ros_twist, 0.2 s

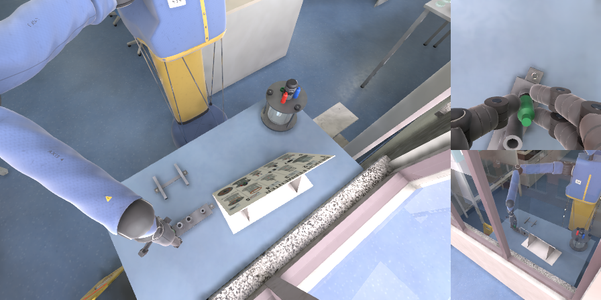R 805 -525 62, 1 0 -100, -94 -35 -1, 11, tips 0 -18 176, 15 14 177, -15 18 178. Base. Camera 962 -373 922, -35 24 -90, 55 83 0

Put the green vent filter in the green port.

twist: {linear: {x: 0.000, y: 0.000, z: 0.000}, angular: {x: 0.00, y: 0.00, z: 0.00}}
gripper: {position: 0.000}
thumb: {thumb_x: 0.000, thumb_y: 0.032, thumb_z: -0.007}
index: {index_x: 0.000, index_y: -0.019, index_z: -0.005}
middle: {middle_x: 0.000, middle_y: -0.021, middle_z: -0.006}
cmd_vel: {linear: {x: 0.000, y: 0.000}, angular: {z: 0.00}}
